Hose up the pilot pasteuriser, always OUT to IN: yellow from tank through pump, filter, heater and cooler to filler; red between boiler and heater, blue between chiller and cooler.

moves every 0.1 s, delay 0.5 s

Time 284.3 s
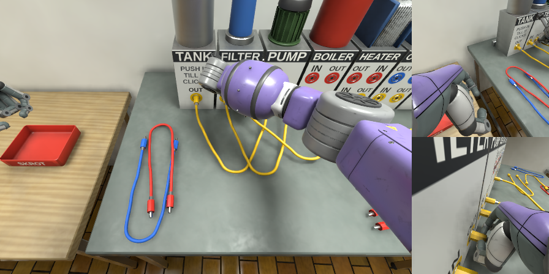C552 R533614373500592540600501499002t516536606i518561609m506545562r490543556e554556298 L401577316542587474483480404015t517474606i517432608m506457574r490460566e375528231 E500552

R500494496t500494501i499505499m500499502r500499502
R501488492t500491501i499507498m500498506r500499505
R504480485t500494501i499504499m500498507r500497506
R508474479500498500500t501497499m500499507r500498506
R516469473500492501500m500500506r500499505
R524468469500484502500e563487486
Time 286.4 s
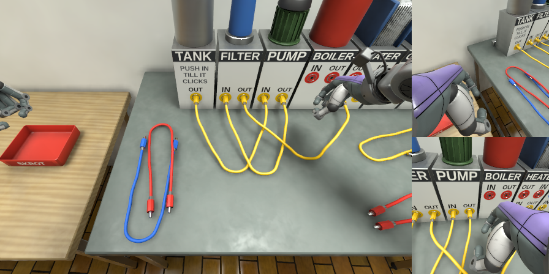C552 R573585336455589500531515594016t517525606i517569608m506543575r490540566e625533247 L401576316542587474483480404015t517474606i517432608m506457574r490460566e375528231 E500552

R533486475
R519491484
R507497494
hold
hold
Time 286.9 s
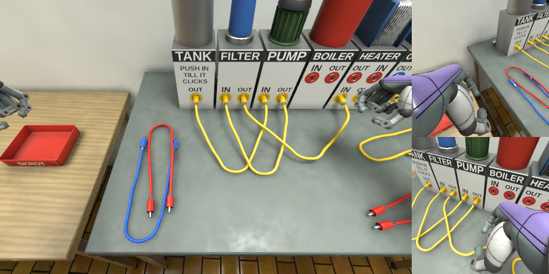C552 R596579322458587475484520597016t517525606i517569608m506543575r490540566e627530237 L401576316542587474483480404015t517474606i517432608m506457574r490460566e375528231 E500552

hold
B500499500
B500498500
B500496500
B500494500
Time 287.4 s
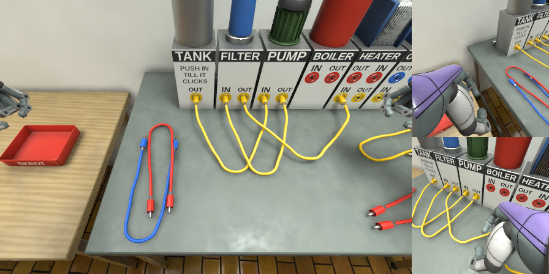C552 R601577318458587474482520596016t517525606i517569608m506543575r490540566e628528233 L401576316542587474483480404015t517474606i517432608m506457574r490460566e375528231 E500552

B500493500
B500491500
B500489500
B500488500
B500486500
B500484500
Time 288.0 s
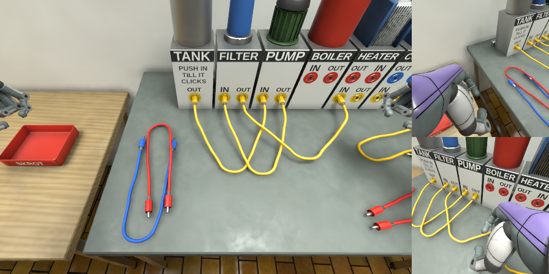C552 R601576318459587474482520596016t517525606i517569608m506543575r490540566e628528233 L401576316542587474483480404015t517474606i517432608m506457574r490460566e376528231 E500552

B500482500
B500481500
B500480500
B500478500
B500476500
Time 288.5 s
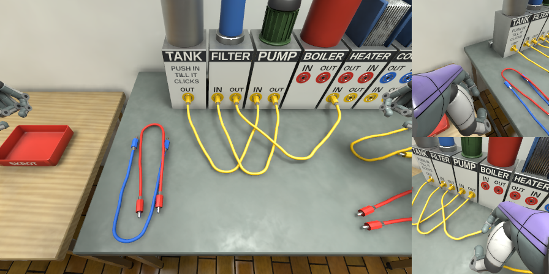C552 R601576318459587474482520596016t517525606i517569608m506543575r490540566e629528233 L402576316542587474483480404015t517474606i517432608m506457574r490460566e377528231 E500552

B500475500
B500473500
B500472500
B500471500
B500470500
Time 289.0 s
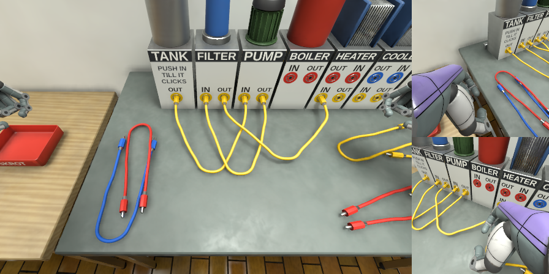C552 R601576318459587474482520596016t517525606i517569608m506543575r490540566e629528233 L401576316542587474483480404015t517474606i517432608m506457574r490460566e377528231 E500552

B500469500
B500467500
B500466500
B500466500
B500465500
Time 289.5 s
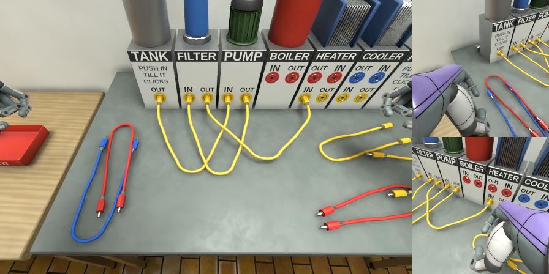C552 R601577318459587474482520596016t517525606i517569608m506543575r490540566e629528233 L401576316542587474483480404015t517474606i517432608m506457574r490460566e377528231 E500552

B500464500
B500463500
B500462500
B500461500
B500461500
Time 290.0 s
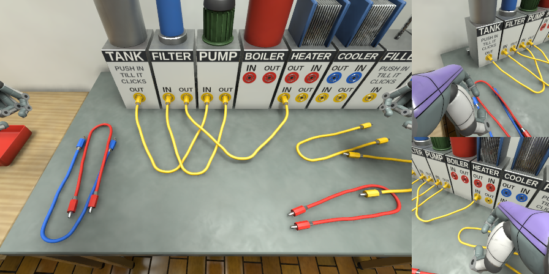C552 R601577318459587474482520596016t517525606i517569608m506543575r490540566e629528233 L401576316542587474483480404015t517474606i517432608m506457574r490460566e377528231 E500552

B500460500
B500460500
B500459500
B500460500
B500459500
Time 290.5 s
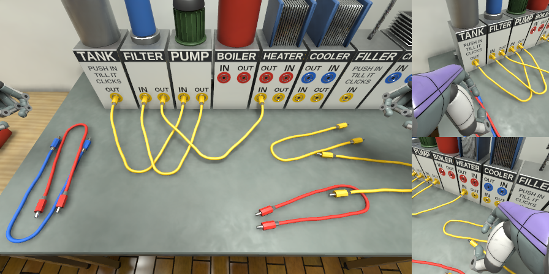C552 R601577318459587474482520596016t517525606i517569608m506543575r490540566e630528233 L401576316542587474483480404015t517474606i517432608m506457574r490460566e378528231 E500552

B500458500
B500459500
B500459500
B500459500
B500458500
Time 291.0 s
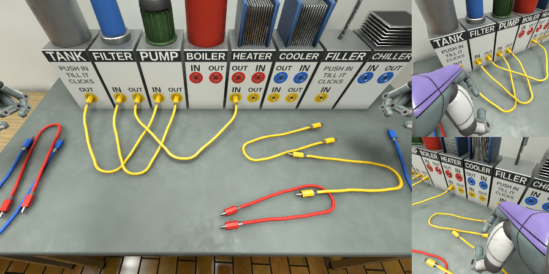C552 R601577318459587474482520596016t517525606i517569608m506543575r490540566e630528233 L401576316542587474483480404015t517474606i517432608m506457574r490460566e378528231 E500552

B500458500
B500459500
B500460500
B500461500
B500462500
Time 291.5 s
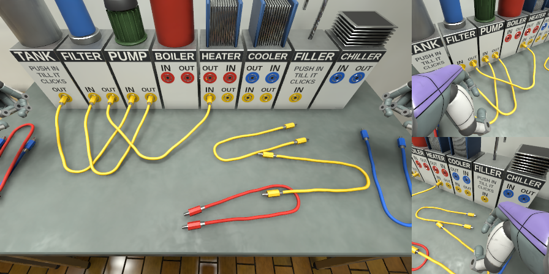C552 R601576318459587474482520596016t517525606i517569608m506543575r490540566e630528233 L401577316542587474483480404015t517474606i517432608m506457574r490460566e378528231 E500552

B501461500
B501462500
B500462500
B500464500
B500464500
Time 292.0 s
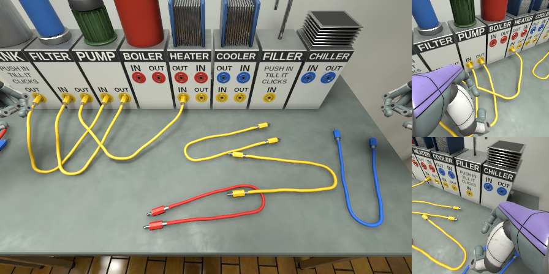C552 R601576318459587474482520596016t517525606i517569608m506543575r490540566e630528233 L401576316542587474483480404015t517474606i517432608m506457574r490460566e378528231 E500552

B500466500
B500467500
B500468500
B500468500
B500469500
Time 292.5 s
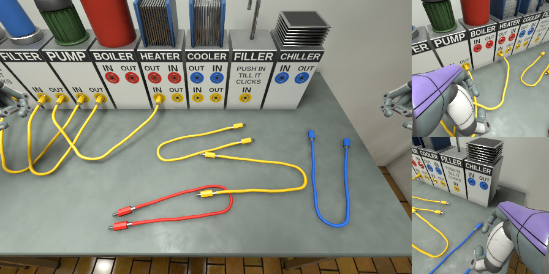C552 R601577318459587474482520596016t517525606i517569608m506543575r490540566e629528233 L401576316542587474483480404015t517474606i517432608m506457574r490460566e377528231 E500552

B500470500
B500472500
B500473500
B500474500
B500475500
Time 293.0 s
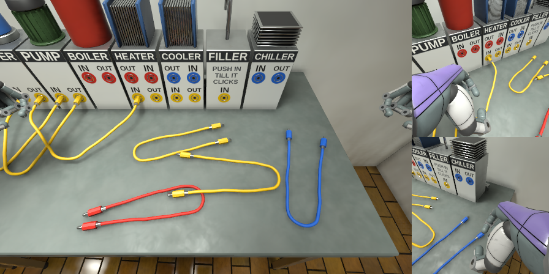C552 R601577318459587474482520596016t517525606i517569608m506543575r490540566e629528233 L401576316542587474483480404015t517474606i517432608m506457574r490460566e377528231 E500552

B500478500
B500480500
B500481500
B500482500
B500483500
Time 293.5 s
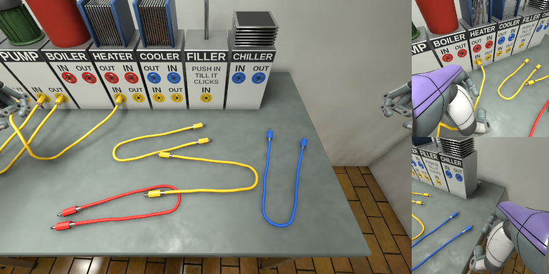C552 R601577318459587474482520596016t517525606i517569608m506543575r490540566e629528233 L401576316542587474483480404015t517474606i517432608m506457574r490460566e377528231 E500552

B500485500
B500487500
B500489500
B500491500
B500492500
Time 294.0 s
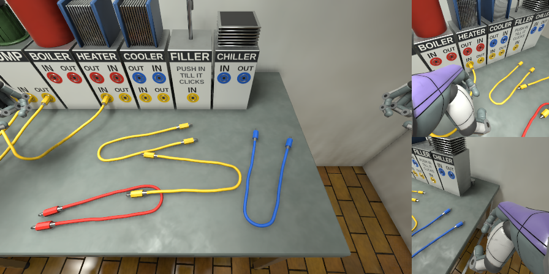C552 R601577318459587474482520596016t517525606i517569608m506543575r490540566e629528233 L401576316542587474483480404015t517474606i517432608m506457574r490460566e376528231 E500552

B500494500
B500495500
hold
hold
hold
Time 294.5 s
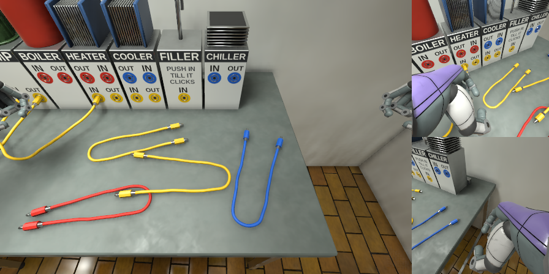C552 R601577318459587474482520596016t517525606i517569608m506543575r490540566e628528233 L401576316542587474483480404015t517474606i517432608m506457574r490460566e376528231 E500552

L501501501
L509505506
L520511512501499500500
L531518519502497499500
L539523524503495498500
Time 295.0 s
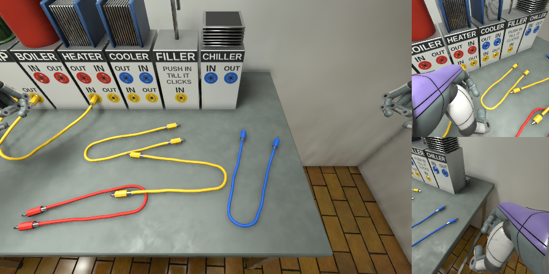C552 R601577318459587474482520596016t517525606i517569608m506543575r490540566e627528233 L401576316542587474483480404015t517474606i517432608m506457574r490460566e375528231 E500552

L545525527504495498500
L546523528505494498500
L545522527505493498500
L544523527505493498500
L544524527505493498500
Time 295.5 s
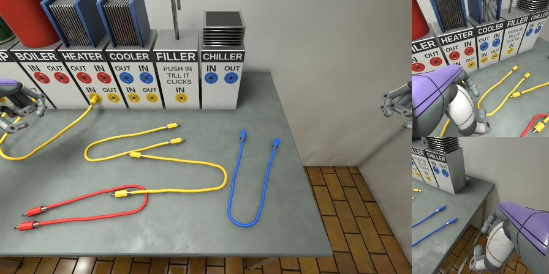C552 R601577318459587474482520596016t517525606i517569608m506543575r490540566e628528233 L411582322544587477486481403015t517474606i517432608m506457574r490460566e377537237 E500552

L544525527506493497500
L544527526506493498500
L542528524505493498500
L538529520505494498500e525527518
L531529516504495499500e523523513
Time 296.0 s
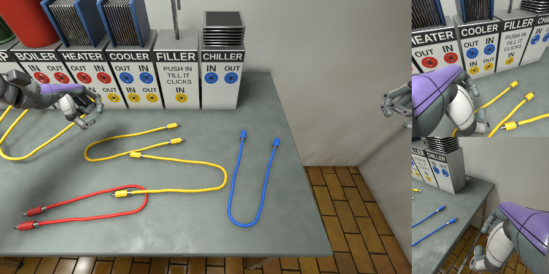C552 R601577318459587474482520596016t517525606i517569608m506543575r490540566e628528233 L436595338549587489497490401015t517474606i517432608m506457574r490460566e384553250 E500552

L521525511
L514520506
L507512502
L502505500
hold
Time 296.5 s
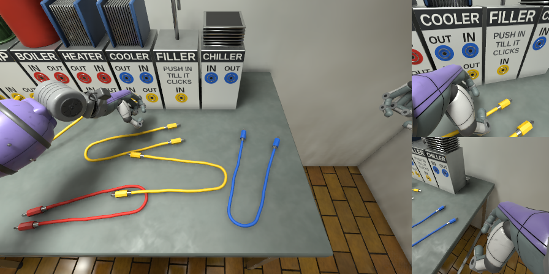C552 R601576318459587474482521596016t517525606i517569608m506543575r490540566e628528233 L458609351553585503508499400015t517474606i517432608m506457574r490460566e397568261 E500552

hold
L513510501500495500500
L525520502500490500500
L522520502
L510513502500497500500
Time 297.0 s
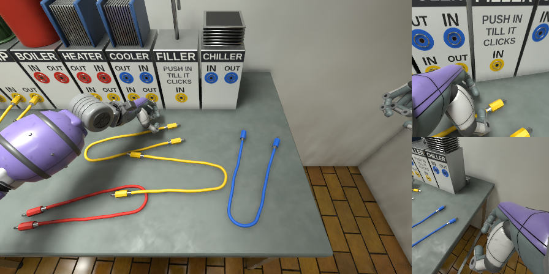C552 R601576318459587474482520596016t517525606i517569608m506543575r490540566e628528233 L463616354553585505509500400015t517474606i517432608m506457574r490460566e401572262 E500552

L502509501
L501507500
hold
hold
hold
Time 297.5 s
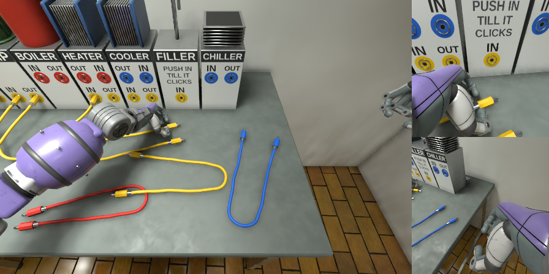C552 R601577318459587474482521596016t517525606i517569608m506543575r490540566e627528233 L471623355552585509518500402015t517474606i517432608m506457574r490460566e408579263 E500552

Lt501495500i501505500
hold
Lt500496500i500505500
Li500505500
Lt500499500i501505500
Lt500498500i501505500
